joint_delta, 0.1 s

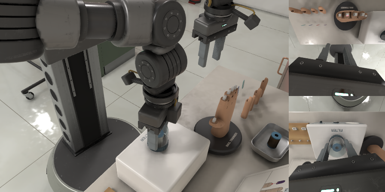R joints 109 13 -108 104 -72 14 159, 494 -93 881, 0 0 -100, -38 93 0, 47. L joints 123 21 -107 119 -71 25 2, 444 142 969, 0 0 -100, -9 -100 0, 44. Torso joints 629. Camera 782 -390 1375, -56 50 -66, 67 74 -1

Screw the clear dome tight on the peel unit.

R501501500501499501500513
